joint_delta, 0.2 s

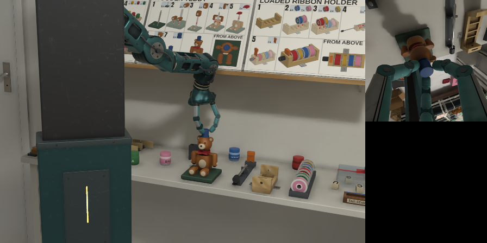R joints 67 43 40 23 -79 98, 285 -474 175, -29 -7 -96, -93 -20 29, 28, tips 0 -23 152, 19 11 152, -19 11 152. Torso joints 832. Base. Camera -1352 99 641, 93 -28 -24, -28 -96 2

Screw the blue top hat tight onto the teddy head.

R500500499500498495505t500499500i502501500m499501500 B500500500
